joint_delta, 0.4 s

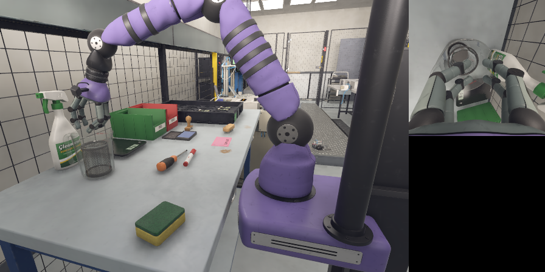R joints 8 26 20 88 -12 47 6, 656 69 166, 36 6 -93, 92 14 36, 19, tips 18 -17 146, 18 18 147, -18 19 147, -18 -16 146. Torso joints 523. Camera 104 611 339, 29 -91 -30, -96 -29 -2

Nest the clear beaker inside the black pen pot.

R561296521713573321458526t501487500i500513500m500511500r500486500
